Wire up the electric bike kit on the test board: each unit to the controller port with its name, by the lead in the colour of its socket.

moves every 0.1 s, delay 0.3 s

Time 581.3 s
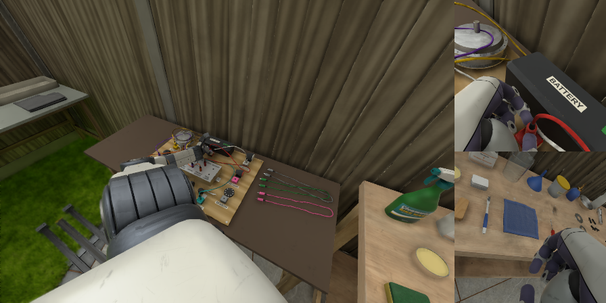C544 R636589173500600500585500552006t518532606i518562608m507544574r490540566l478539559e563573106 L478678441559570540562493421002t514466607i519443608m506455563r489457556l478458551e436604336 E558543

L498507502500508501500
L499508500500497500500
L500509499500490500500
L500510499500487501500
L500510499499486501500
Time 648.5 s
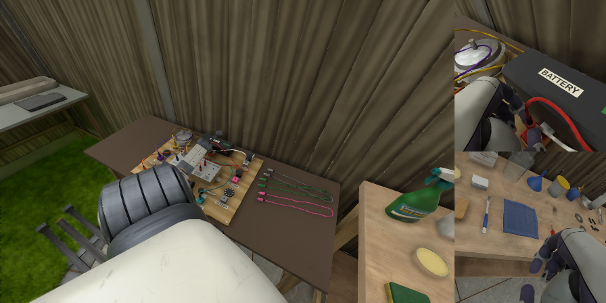C544 R636589173500600500585500552006t518532606i518562608m507544574r490540566l478539559e563573106 L478679440532590528560503420001t522464606i518441608m507455563r490457557l478458551e453620329 E558543

hold
hold
hold
L501510499500498501500
L500511498501496501500
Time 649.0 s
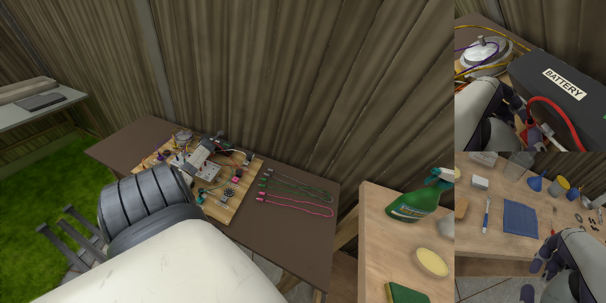C544 R636589173500600500585500552006t518532606i518562608m507544574r490540566l478539559e563573106 L478679440530590531566504425001t523464606i518441608m507455563r490457557l478458551e456622329 E558543

L500512498501494501500
L500513498501492500500
L501514498500490500500
L501514499499489500500
L501514499499488501500
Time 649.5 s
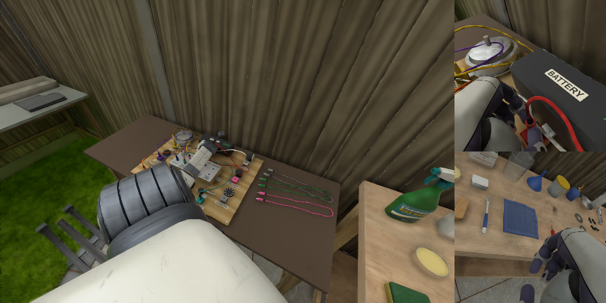C544 R636589173500600500585500552006t518532606i518562608m507544574r490540566l478539559e563573107 L478679440527590535570507429001t523464606i518441608m507455563r490457557l478458551e458623328 E558543

L501514499498488500500t499473480r500500499
L501514499498491500500
L500514499
hold
hold
